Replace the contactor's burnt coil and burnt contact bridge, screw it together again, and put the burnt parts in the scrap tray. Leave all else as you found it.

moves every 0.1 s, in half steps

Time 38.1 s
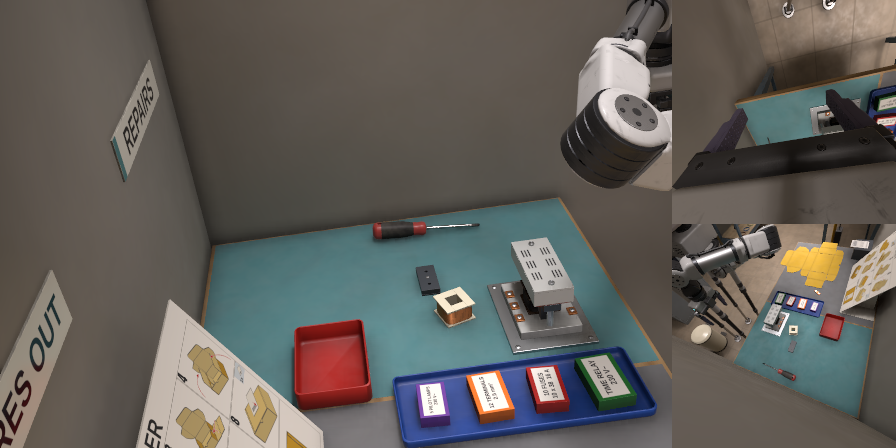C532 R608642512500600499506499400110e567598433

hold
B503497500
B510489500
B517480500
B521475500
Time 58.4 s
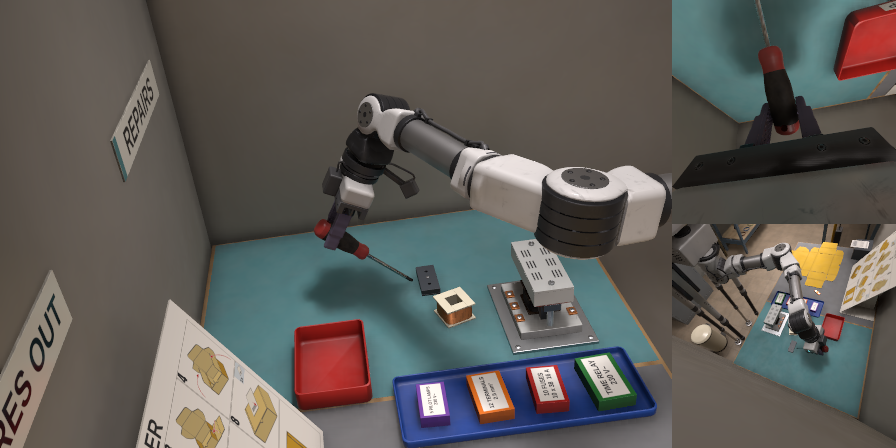C532 R477666498453588497506500400033e557617427

R504502501500500500507
R509502501
R511502501
R511502501
R511500501
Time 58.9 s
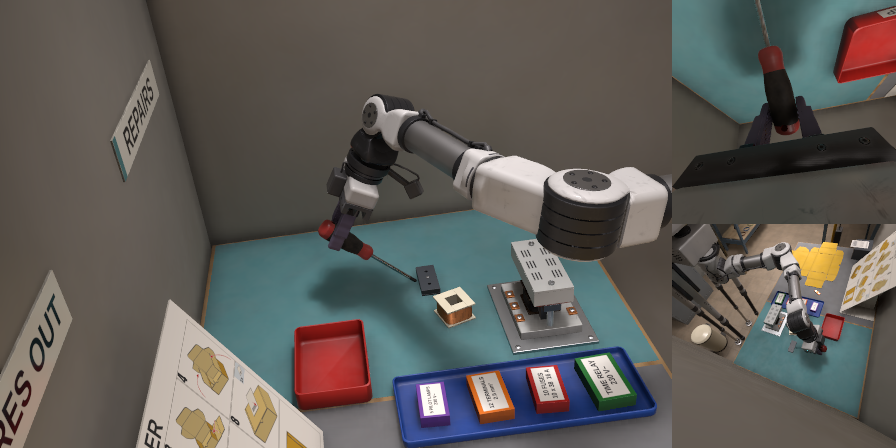C532 R479666499453588497506500400033e557618426

R513498502500500500507
R513494502501500496500
R515490501501500491500
R525480500501500485500
R537470503500500481500
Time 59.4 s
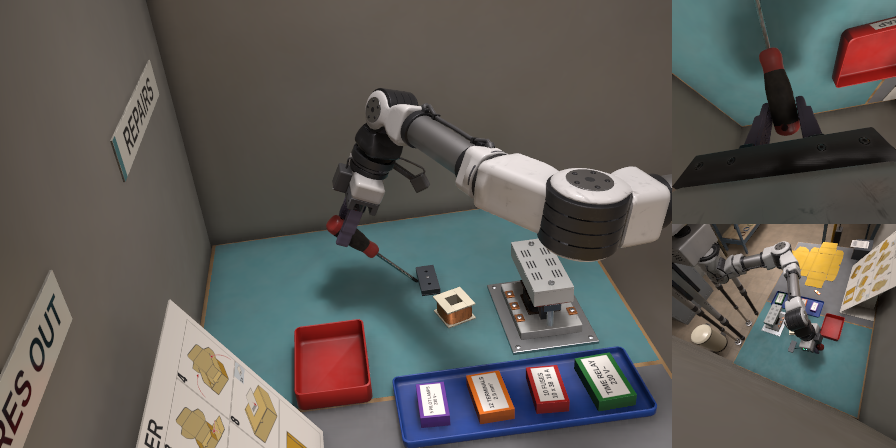C532 R483664499457590497506500400033e558617425

R545466502501500479500e503476503
R549468503501500477500
R551470502501500477500
R554474506503500476500
R556478505502500474500
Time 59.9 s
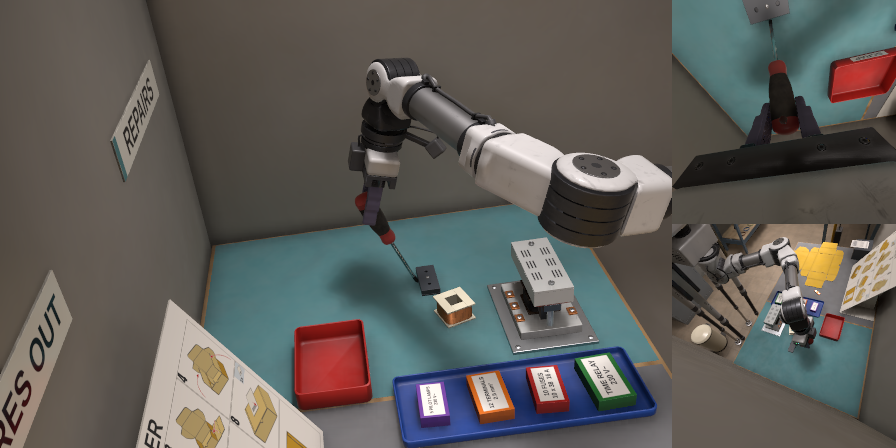C532 R496656500476597499506500400032e559612426

R559482502502500474500e502492499
R560484504500500475500e504490499
R558488504501500477500
R547492504501500479500
R536496501501500485500
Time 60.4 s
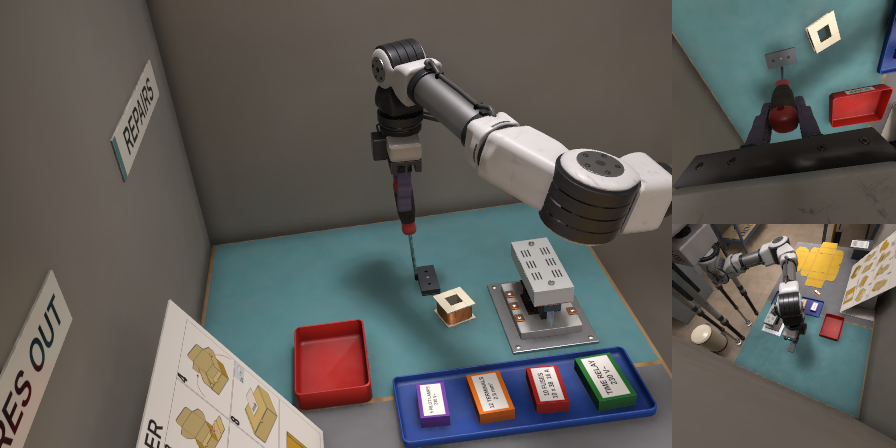C532 R510653501496600500506500400032e559612425

R521498500499500492500
hold
R500500500499500498500
hold
R500500500
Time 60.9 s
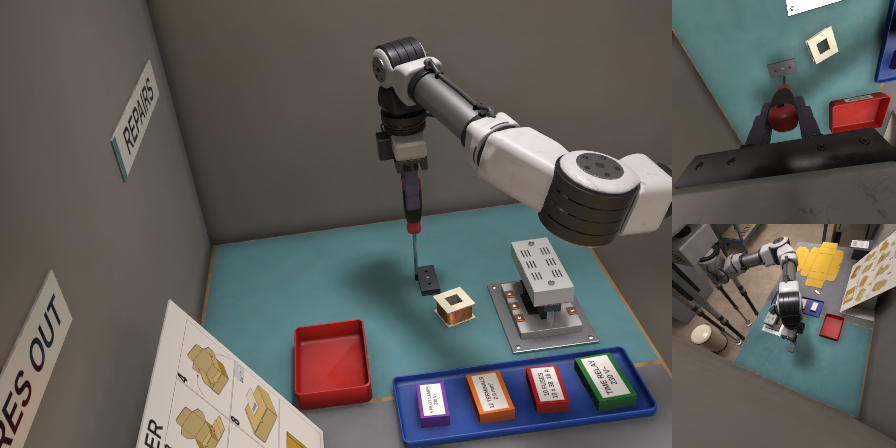C532 R513653501500600500506500400032e559612425

R500500500500500500490
hold
hold
hold
hold
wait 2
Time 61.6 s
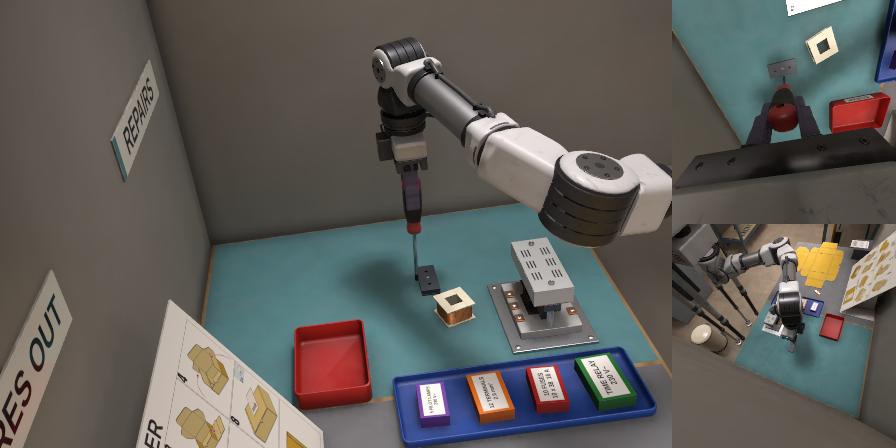C532 R513653501500600500506500400031e559612425

R504474499500510500500
R510452499500524500500
R522444495501554502500e516454491
R532454490500582500500e521456481
R539462485500600500500e516478478
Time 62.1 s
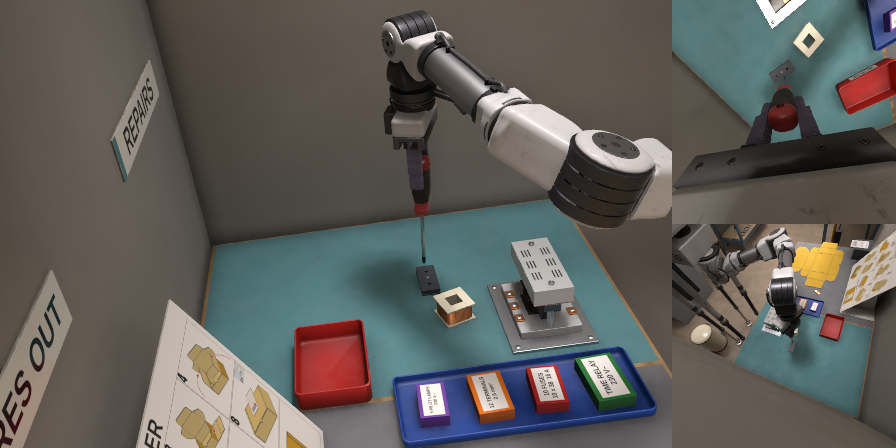C532 R516643499500600500471500404031e561605424

R541468489500606500500e516486478
R541472489500608500500e518480477
R542472488500608500500e514490479
R542476486500608500500e514490479
R542478488500608500500e517486480
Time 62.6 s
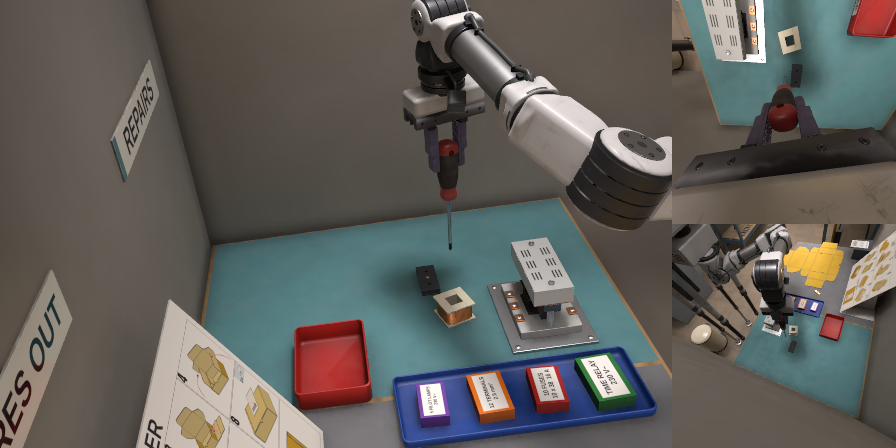C532 R528635496500600500403500477031e565602418

R542478488500608500500e511498482
R545478490500608500500e515490481
R542482488500608500500e515492481
R544482488498608501500e520482479
R544484488500608500500e515496481
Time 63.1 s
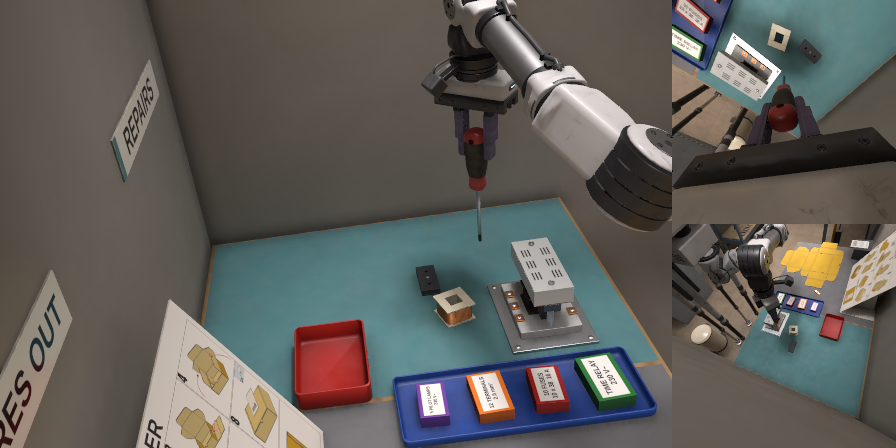C532 R540630493500600500425500566031e569600413

R546484487500608500500e520488479
R546486487500608500500e515498481
R546486485500608500500e517494480
R544488486500608500500e515498481
R544492486500606500500e517496480
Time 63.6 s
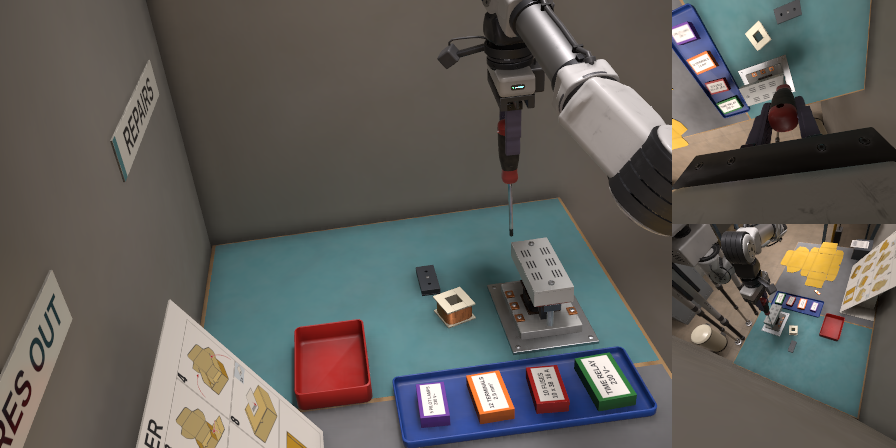C532 R551627490500600500511500599031e573598408

R540496487500596500500e515500481
R536498488500584500500e517496482
R527498491500564500500e509502489
R517498494500544500500e500510494
R508500498500524500500
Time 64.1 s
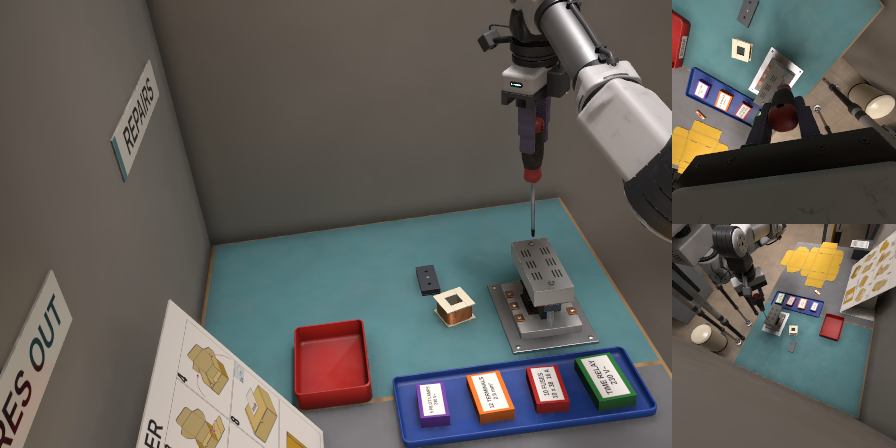C532 R558627487500600500565500576031e576599404

hold
hold
hold
R497506497
R494512496
R494512496
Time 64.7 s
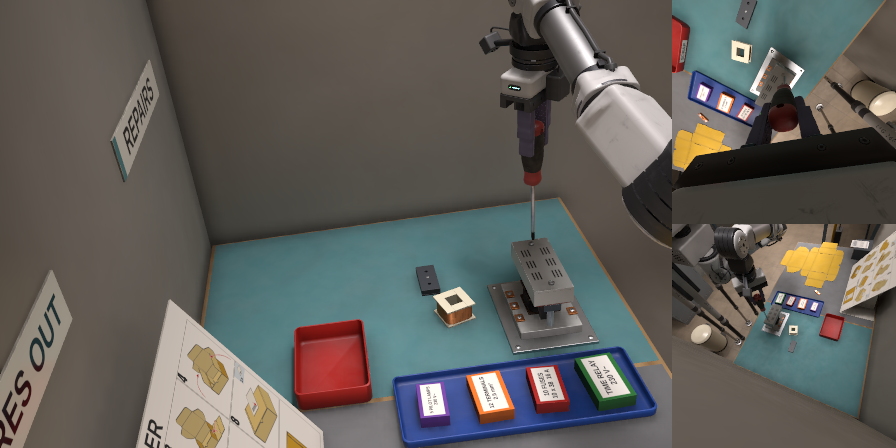C532 R558628487500600500566500575031e576600404

R497510499
R500508500e507494496
R500510500500492500500e515482493
R500510500499450498500e525464492
R500510500499404498500e537446492
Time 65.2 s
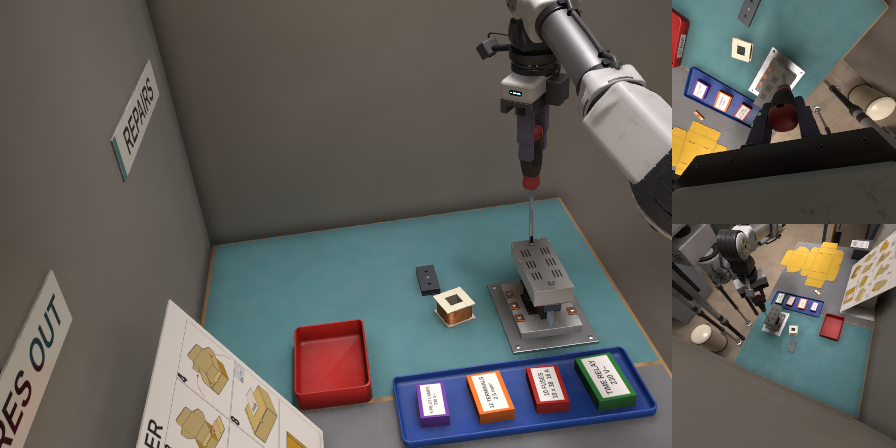C532 R558629486500600500556500583031e578597402

R498510501499378498500e540446493
R500510500499372498500e520476496
R500510500499372498500e506494498
R497508499501372497500e501500497
R499508498501372497500e505496496
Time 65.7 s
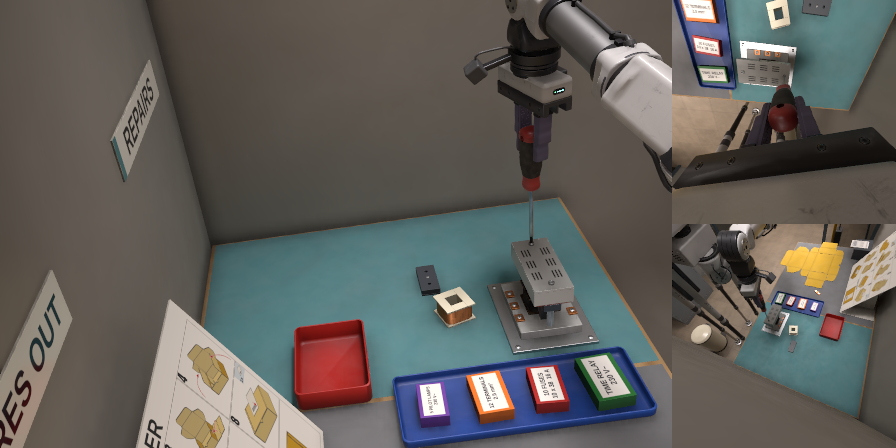C532 R557629486500600500452500588031e583590402

R500508500502372499500e503500497
R500508500500372500500e499506498
R500508500502372499500e496510499
R498508501502372499500e503500497
R498506501502372499500e504496499
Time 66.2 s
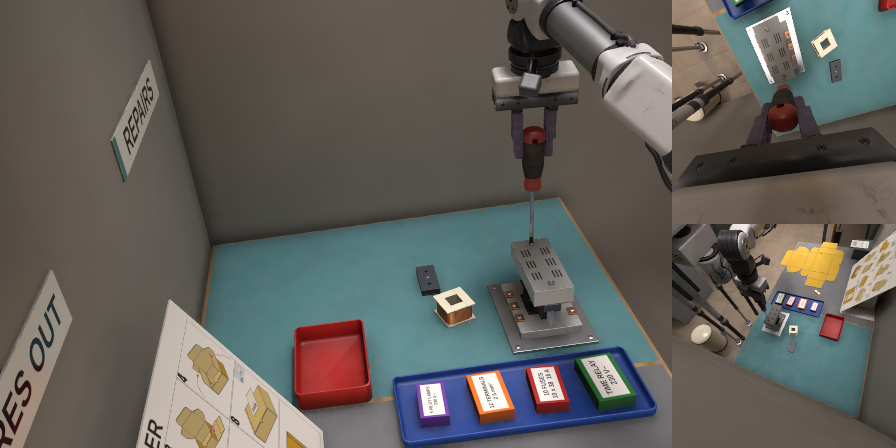C532 R558629486500600500400500495031e584589402

R498508501500372500500e501502497
R500508500500372500500e497510497
R500508500501372502500e501504497
R501508502501370502500e503500497
R499508503500370500500e501500497
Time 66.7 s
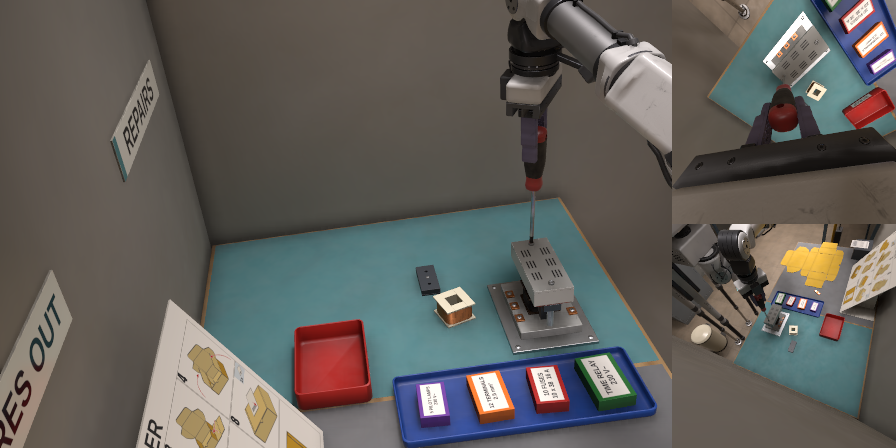C532 R558629486500600500462500408031e584589402

R498508501500372500500e497504499
R498508501500372500500e497506497
R498508501500372500500e499502498
R498508501498372501500e500500500
R498508501498380501500e504496501
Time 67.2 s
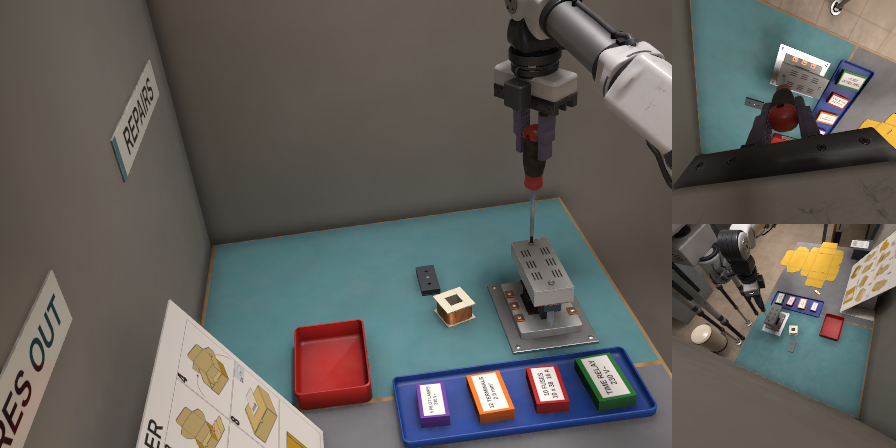C532 R558629486501600500567500425031e584589402

R498508501498422501500e504494501
R500508500499468503500
hold
R497508499500498500500
hold
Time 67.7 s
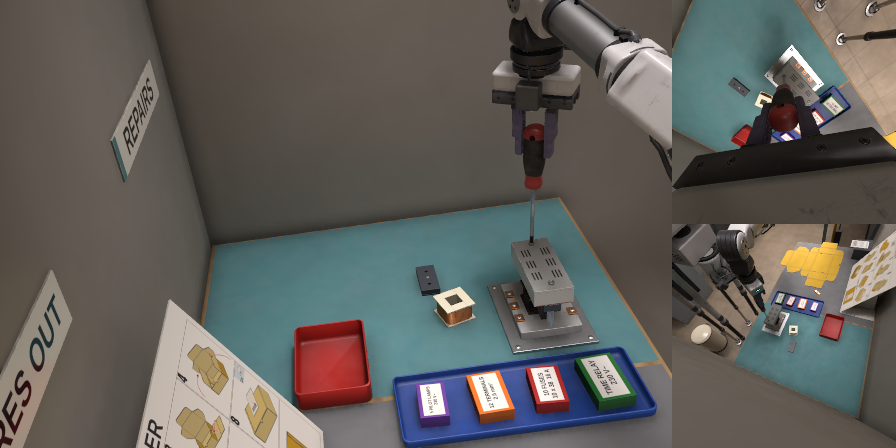C532 R558629486500600500588500453031e585588402

hold
R500500500
R500492500499508503500
R499492498499550503500
R499494498499596503500
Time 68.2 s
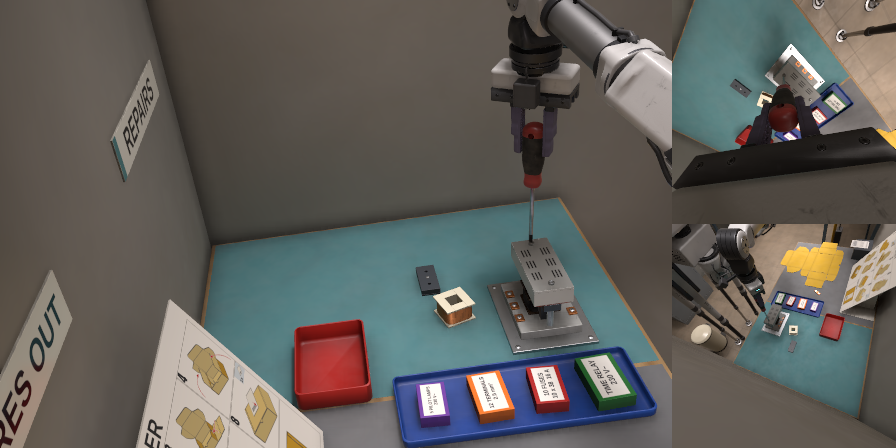C532 R558628486500600500581500442031e583590402

R500500500500622500500
R498500501500626500500e471540507
R499500498500626500500e496506501
R501498497498626501500e500498500
R499500498499626503500e498504501
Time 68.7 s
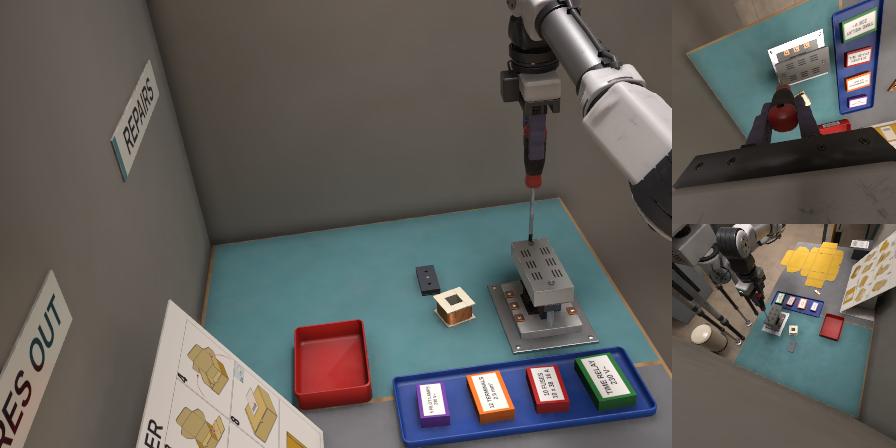C532 R558628486500600500485500401031e577599403

R498500501500626500500e498502501
R498500501500626500500e502498499
R500498500500628500500e502496499
R498500501501628502500e498504501
R498500501501626502500e498502501
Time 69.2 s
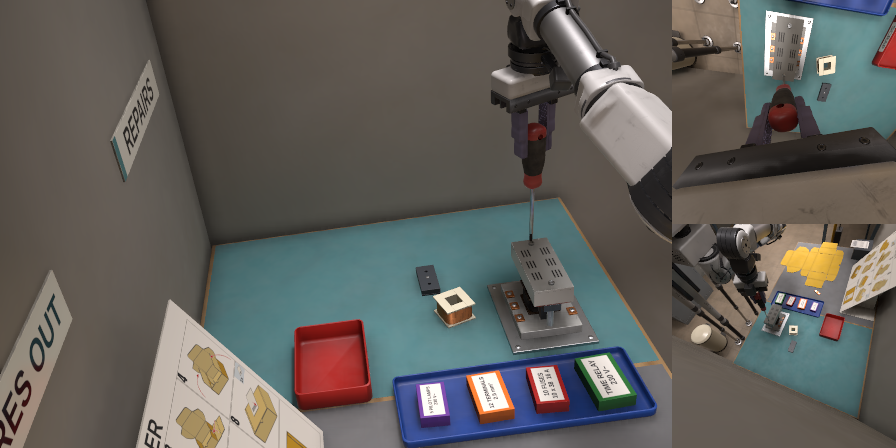C532 R557628486500600500404500471031e577599403

R499500503501626502500e500498500
R501500502500626500500e506488500
R501500502500628500500e503494501
R500500500501628502500e500500500
R500500500501626502500e496506501
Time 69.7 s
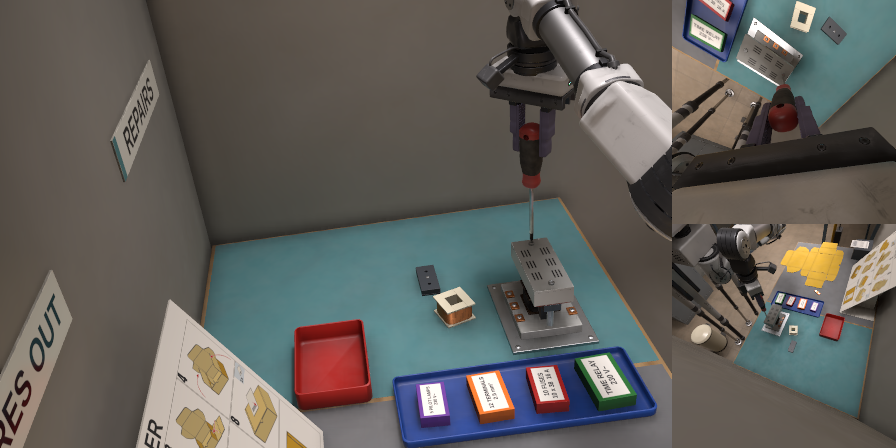C532 R557628486500600500432500573031e577599403

R500500500501626502500e498504501
R501498502500628500500e503494501
R501498502500628500500e499498503
R502500499501626502500e498504501
R502502499501618502500e502498499
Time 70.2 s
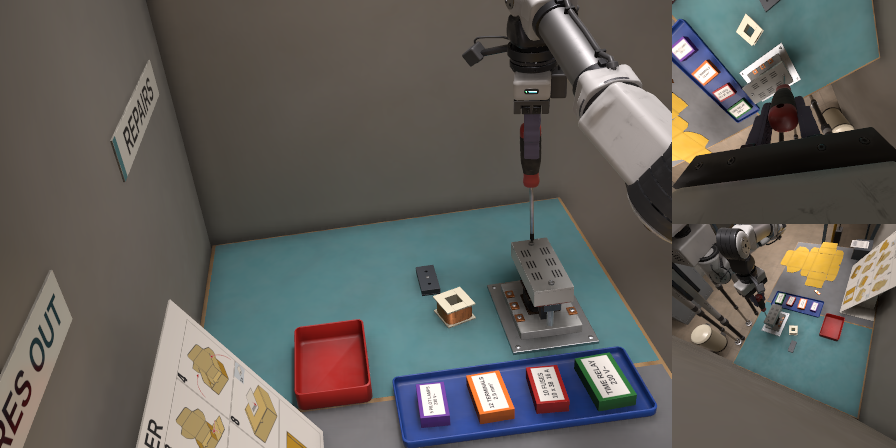C532 R558628486500600500536500593031e577599403

R500506500500578500500e503496497
R500512500500524500500
R500510500500456500500e517478494
R500506500500404500500e525466494
R500504500499378498500
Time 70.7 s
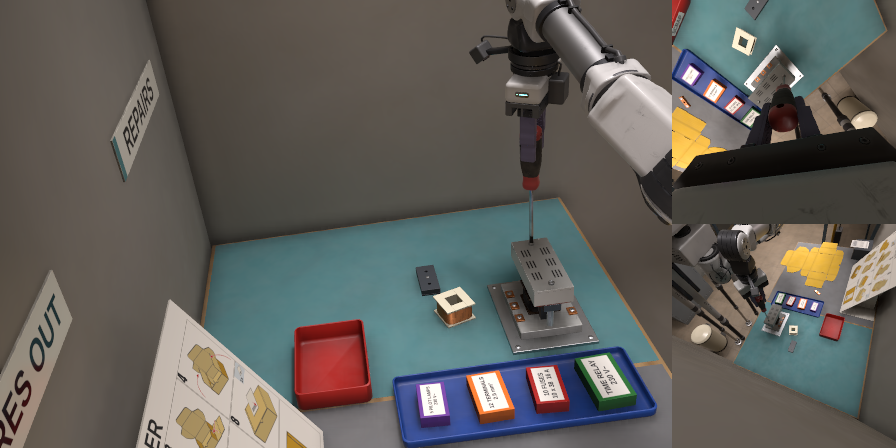C532 R558629486500600501548500588031e580595402

R498504501499372498500e523466499
R498504501499370498500e515478499
R500504500499370498500e506492498
R500504500502372499500e506496498
R500504500502372499500e505500496
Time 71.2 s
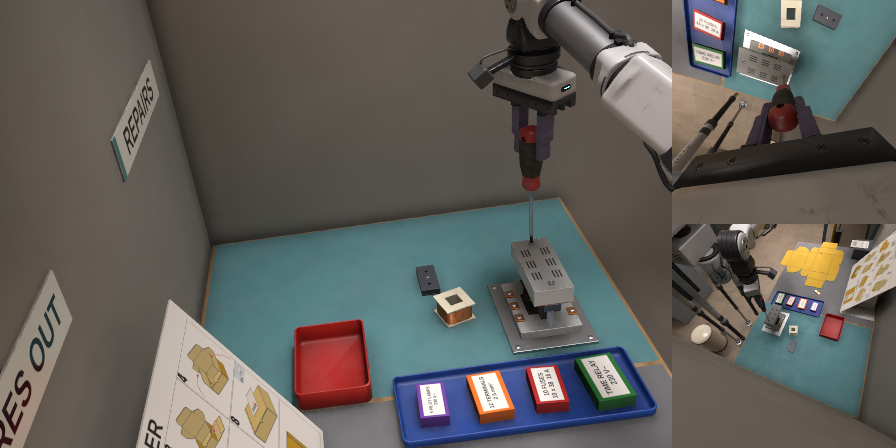C532 R557629486500600500434500575031e584589402

R500504500502370499500e499504498
R500504500502370499500e497508497
R500504500502372499500e503498497
R500504500502372499500e506496498
R501504502500370500500e501502497
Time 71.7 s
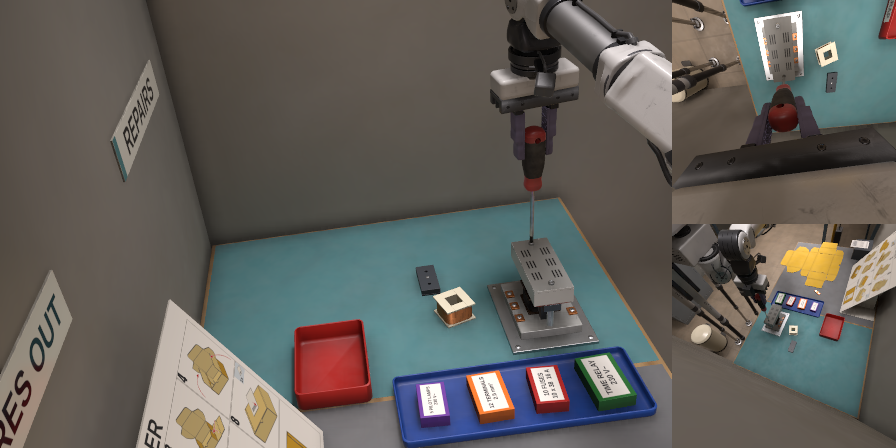C532 R558629486500600500404500473031e584589402

R499504503500370500500e495510497
R498504501500372500500e499502498
R498504501501372502500e503498497
R501504502501370502500e503500497
R499504503501370502500e501502497
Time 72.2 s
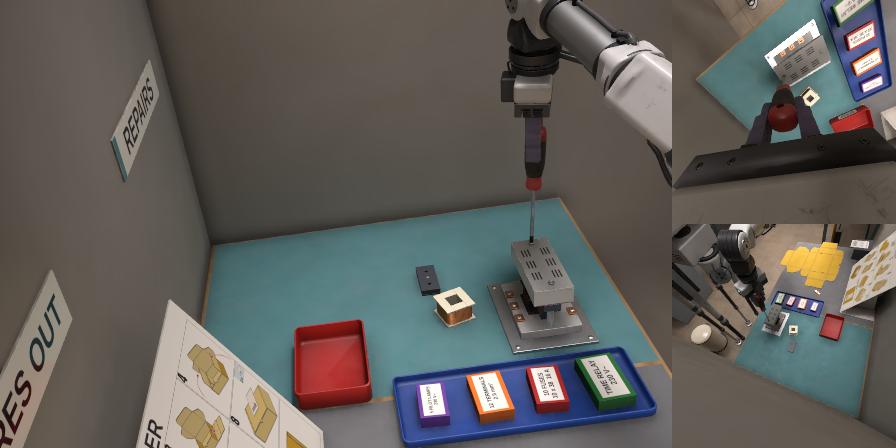C532 R558629486501600500483500401031e584589402

R498504501500370500500e497504499
R498504501500372500500e496508499
R498504501499372503500e504496499
R498504501498378501500e498502501
R498504501498420501500e494508500
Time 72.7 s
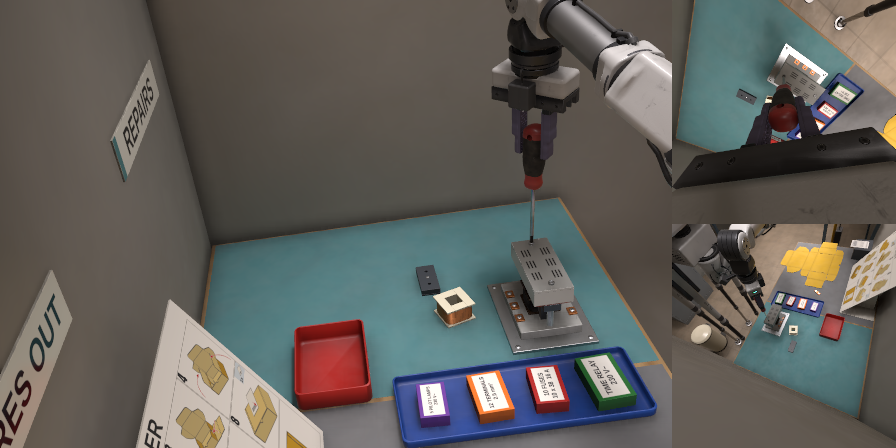C532 R558629486501600500580500441031e584589402

R500504500499466503500
hold
hold
R497498499
R497492499500508500500
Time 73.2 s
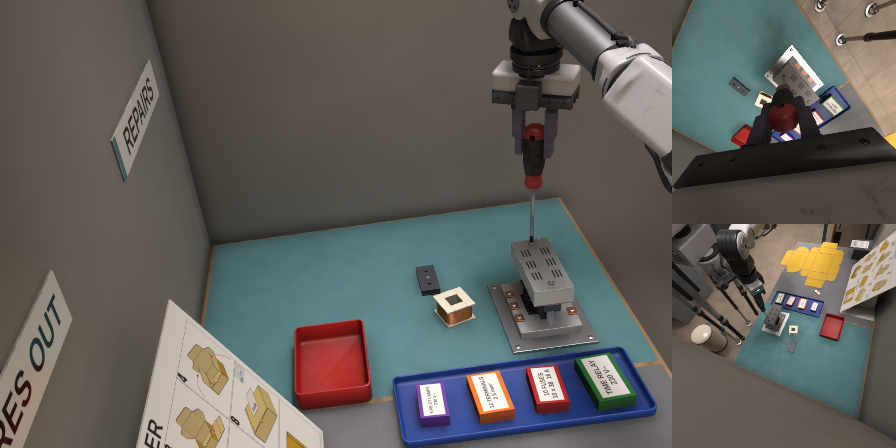C532 R558629486500600500588500453031e583590402

R497492499498550501500
R500494500499596503500
R500500500501620502500e465550507
R499500498500626500500e484524503
R499500498498626501500e494508502
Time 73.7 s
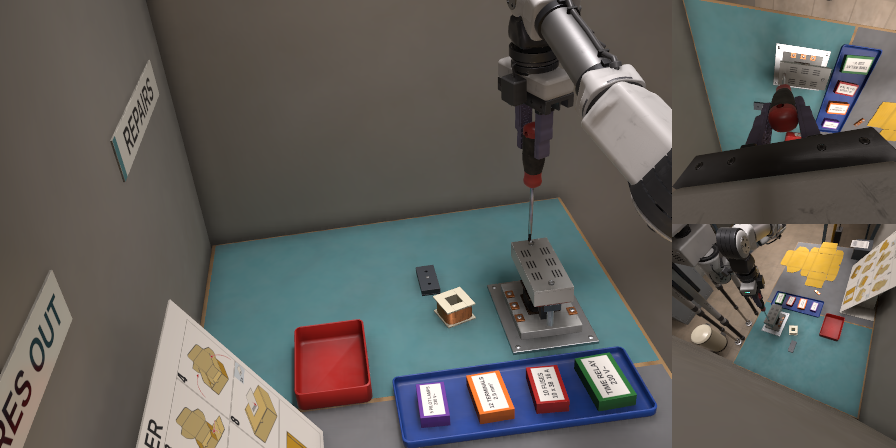C532 R558628486500600500530500404031e577599403

R500500500498626501500e498502501
R498500501500626500500e502496499
R498498501500626500500e499500498
R499498498501628502500e499504498
R500500500501628502500e500502500
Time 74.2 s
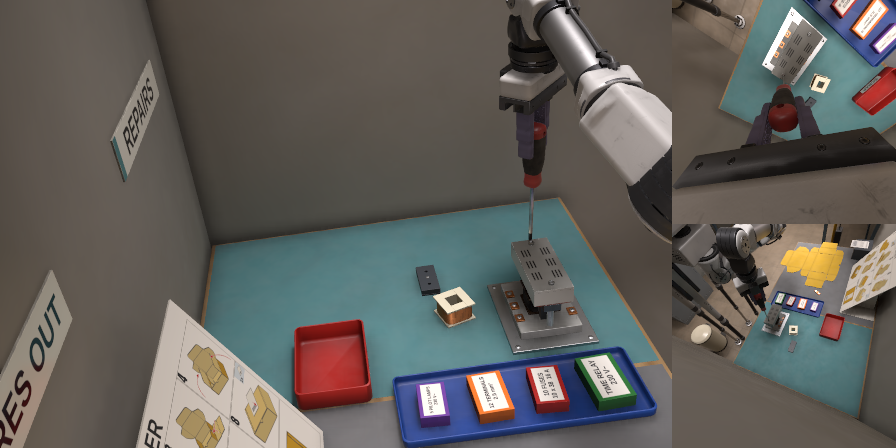C532 R558628486500600500435500424031e577599403

R498500501500626500500e502498499
R498500501500626500500e503494501
R500500500501628502500e504494499
R500500500501628502500e498502501
R501500502501626502500e497502503
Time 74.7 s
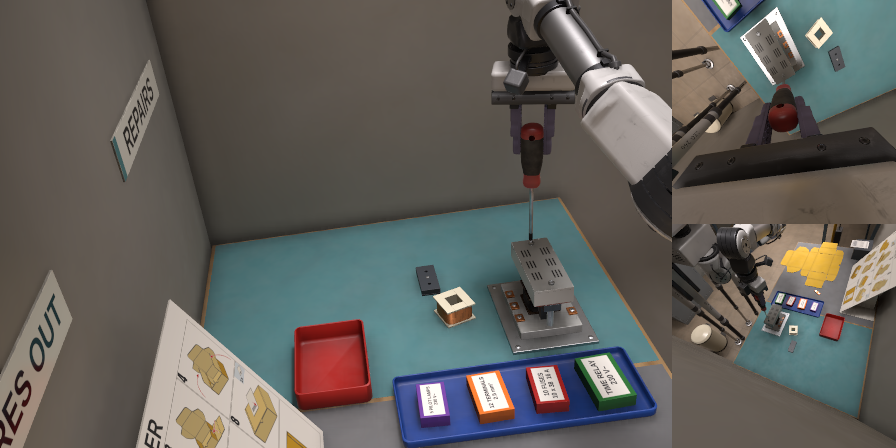C532 R557628486500600500407500536031e577599403

R501500502500626500500e501496502
R501498502498628501500e501496502
R500498500501628502500e499500503
R500500500501626502500e498504501
R500500500500626500500e500500500
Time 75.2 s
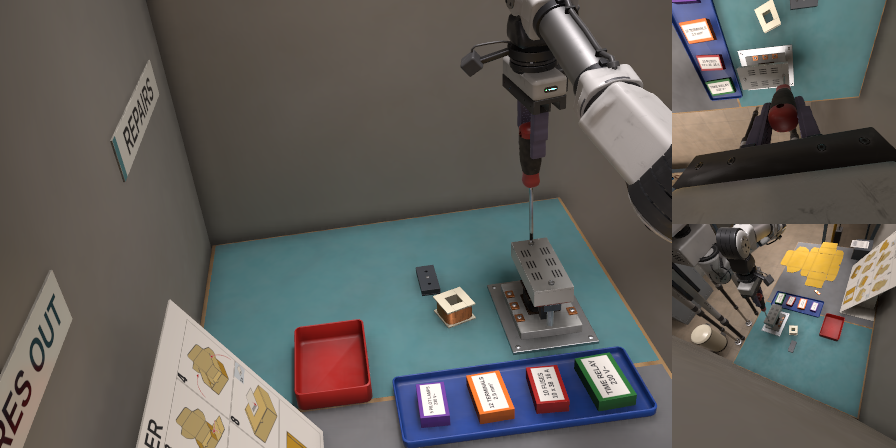C532 R557628486500600500492500600031e577599403

R503500501500628500500e502496499
R503500501500620500500e494508502
R500506500501576502500
R500512500500522500500
R500510500500456500500e517478493
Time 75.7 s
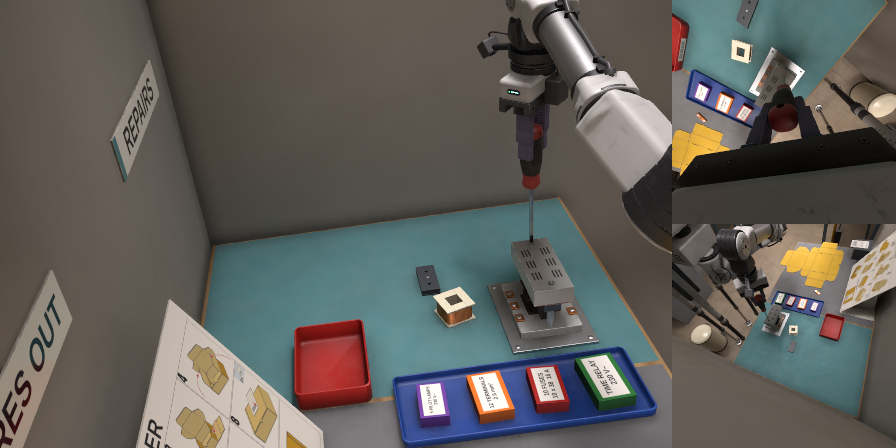C532 R558629486500600500564500577031e576601403

R500506500499406498500
R498506501499378498500
R498504501499372498500
R500504500499370498500e526466496
R500504500500372500500e508490499
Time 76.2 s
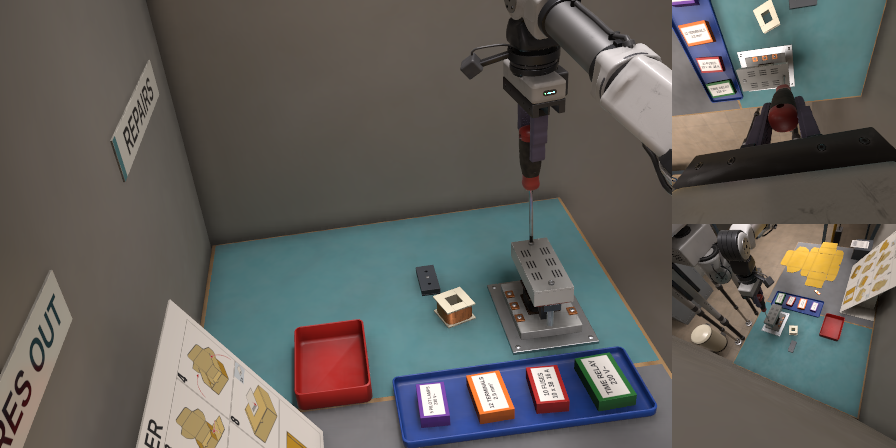C532 R557629486500600500472500596031e583590402

R500504500501372497500e497506499
R499504498501372497500e503500497
R500504500502370499500e505498496
R500504500500370500500e501502497
R500504500500372500500e497506499
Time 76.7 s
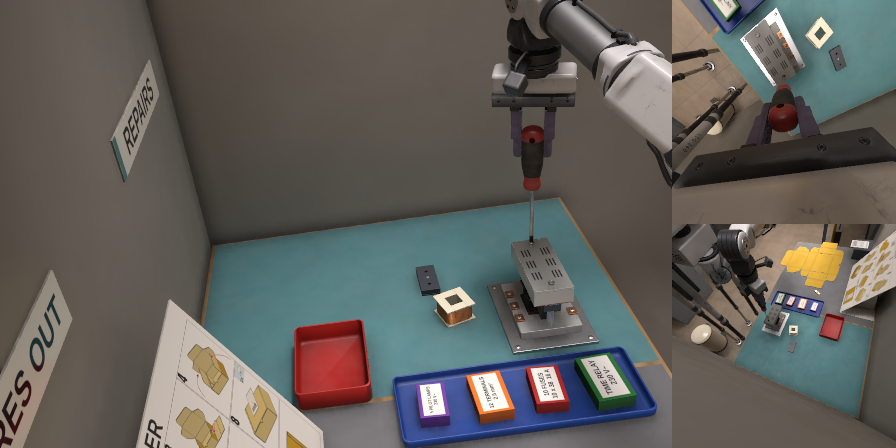C532 R558629486500600499401500517031e584589402

R500504500502372499500e501502497
R500504500502370499500e501500497
R501504502500370500500e501502496
R501504502500372500500e502500499
R501504502500372500500e503500497
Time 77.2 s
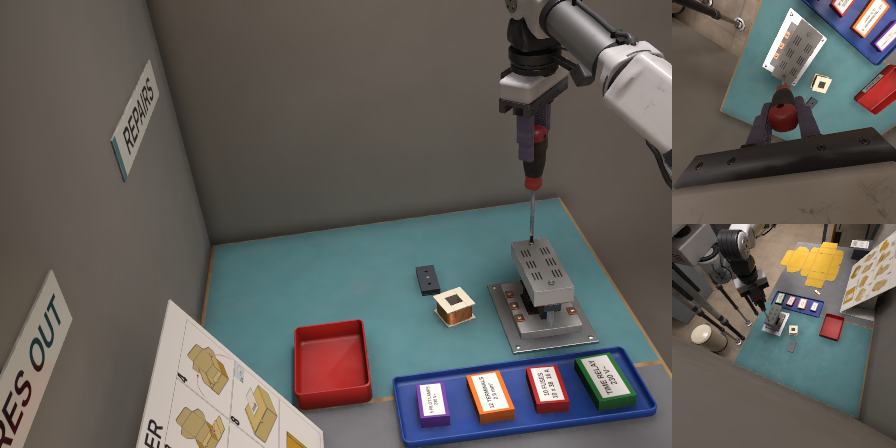C532 R558629486501600499442500419031e584589402

R498504501501370502500e501502497
R498504501501370502500e497506497
R498504501500372500500e497506499
R498504501500372500500e499502498
R498504501501370502500e504498499
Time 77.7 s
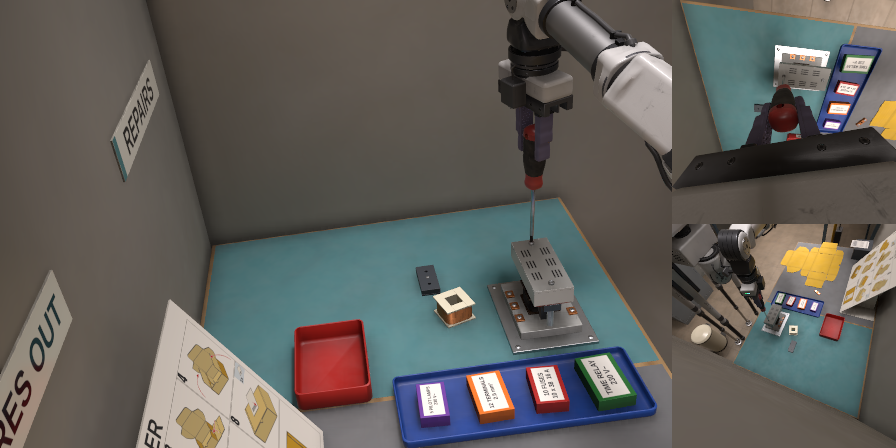C532 R558629486501600500548500412031e584590402

R498504501499378503500e508490499
R498504501498420501500
hold
hold
hold
R500498500
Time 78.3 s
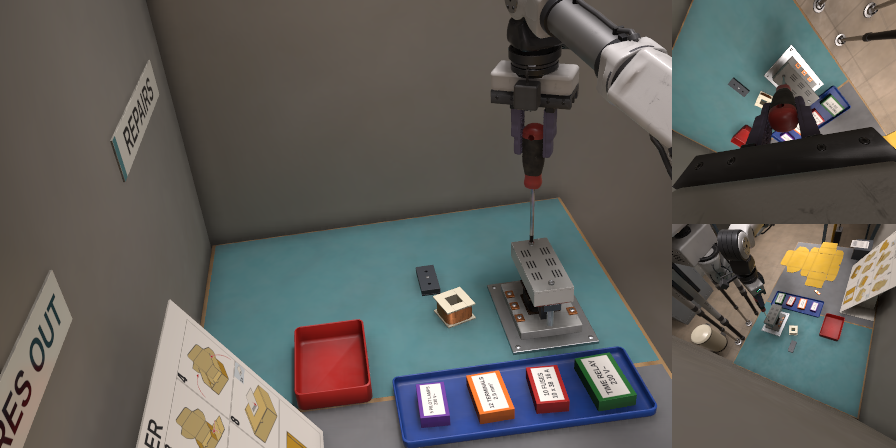C532 R558629486501600500588499452031e585588402

R500492500499506503500
R499492498499548503500
R499496498501596502500
R499500498500622500500
R497500499500626500500e470542505
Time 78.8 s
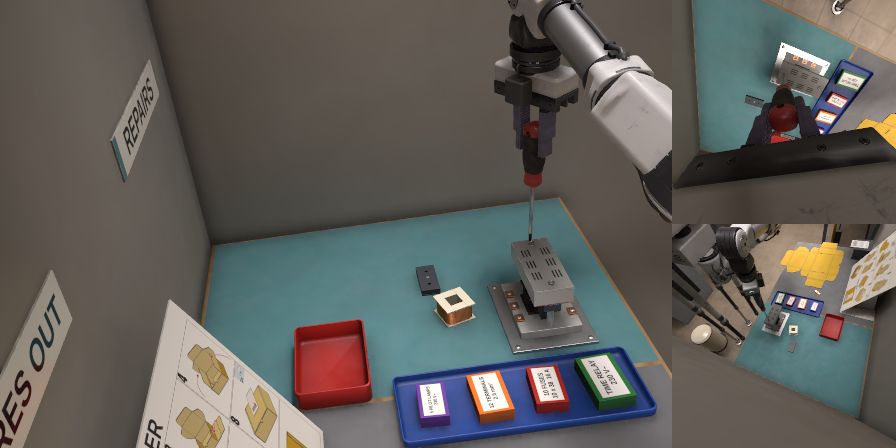C532 R558628486500600500550500413031e579597402

R500500500498626501500e489514504
R500498500498626501500e498500501
R500500500500626500500e496504501
R497500499500626500500e501500497
R500500500501626502500e504496499
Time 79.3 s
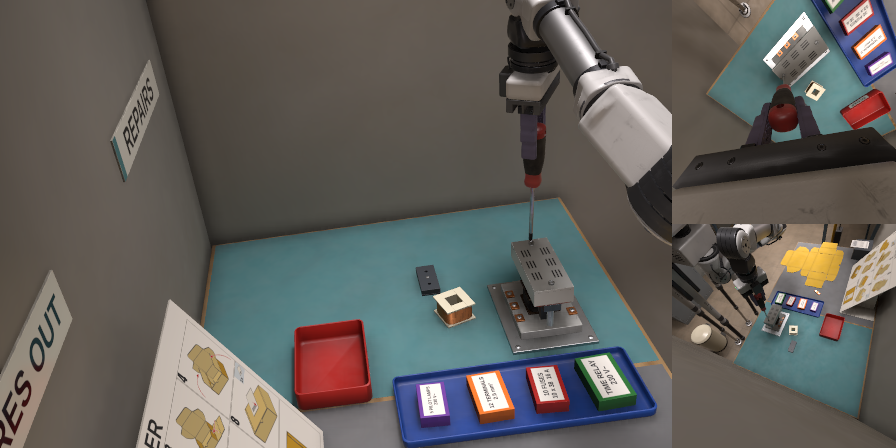C532 R558628486500600500444500417031e577599403

R500498500501628502500e506492498
R498500501500628500500e498502501
R498500501500626500500e496504501
R498500501501626502500e501498502
R501498502501628502500e502496499
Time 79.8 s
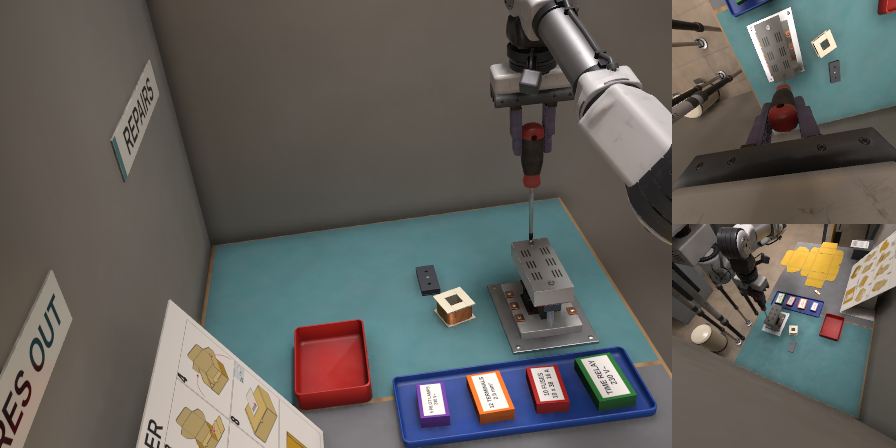C532 R557628486500600500401500514031e577599403

R501500502501628502500e502498499
R501500502500626500500e501496502
R500500500500626500500e500500500
R500500500501628502500e500500500
R500500500501628502500e502498499
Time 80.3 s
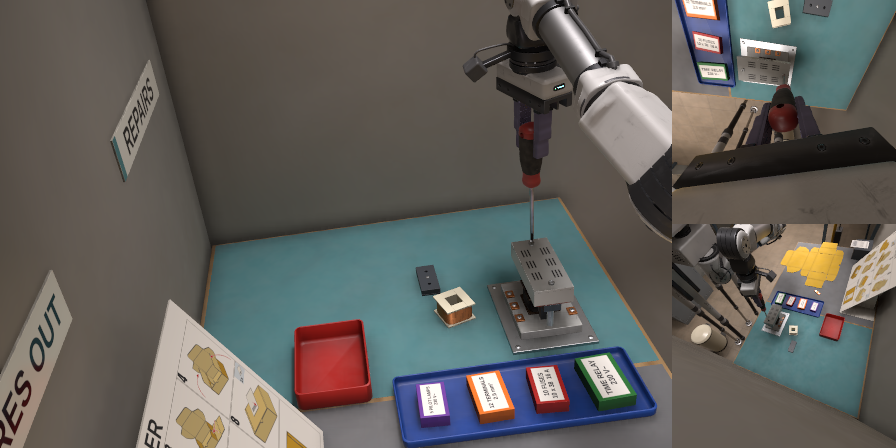C532 R557628486500600500470500596031e577599403

R501500502501626502500e500500500
R503498501500626500500e498502501
R502500499500618500500e502498499
R500506500500578500500e501500497
R500512500501524502500
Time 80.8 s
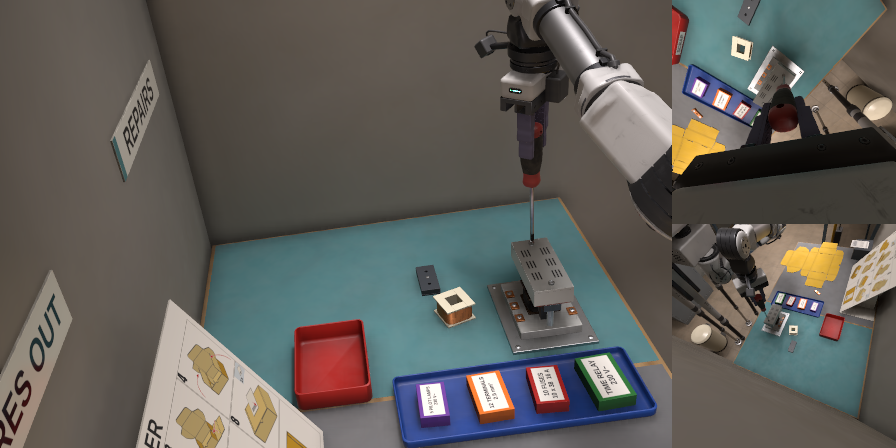C532 R558628486500600500564500577031e577599403

R500510500500456500500e517476494
R500508500499404498500e525464494
R498506501499378498500e534452495
R500504500499372498500e523468499
R500504500499372498500e513482500
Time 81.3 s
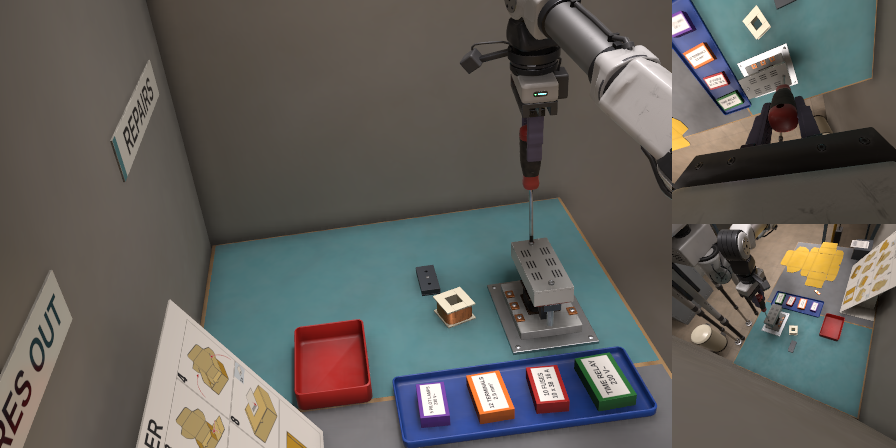C532 R557629486500600500506500600031e583590402

R500504500499372498500e506494498
R499504498501372497500e502500499
R500504500502370499500e499504498
R500504500502370499500e499502498
R500504500500372500500e499502498
